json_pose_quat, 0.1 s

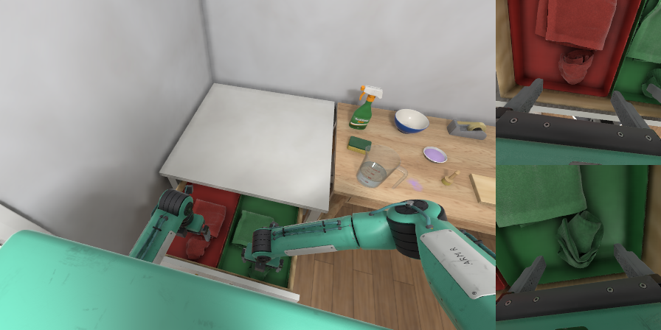R 364 29 697, 1 0 -100, -2 -100 0, 110. L 380 283 791, 0 -2 -100, -2 -100 2, 110. Base. Head 14 52. Camera 127 19 1575, 60 15 -79, 24 -97 0
{"right": {"position": [0.364, 0.029, 0.697], "rotation": [0.001, -1.000, 0.009, -0.003], "gripper": 0.110}, "left": {"position": [0.380, 0.283, 0.791], "rotation": [0.009, 1.000, -0.009, 0.000], "gripper": 0.110}, "base": [0.000, 0.000, 0.000], "head": [0.244, 0.908]}

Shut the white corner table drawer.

{"right": {"position": [0.364, 0.028, 0.728], "rotation": [0.000, -1.000, 0.009, -0.002]}, "left": {"rotation": [0.008, 1.000, -0.009, 0.000]}}
